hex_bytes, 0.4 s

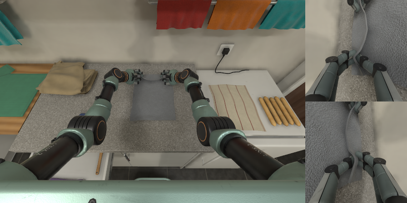R 69 648 621, -48 63 61, 1 -69 72, 0, tips 0 -8 147, 12 6 148, -12 6 147. L -80 646 623, 49 63 61, -1 70 -72, 0, tips 0 6 146, 12 -7 148, -12 -8 147. Base. Head 0 56. Camera 829, 0 83 55, 100 0 0

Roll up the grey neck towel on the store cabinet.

7EF830829800800800FFF8008008008008008008008008007E77C7832800800800FFD800800800800800800800800800800800800800800
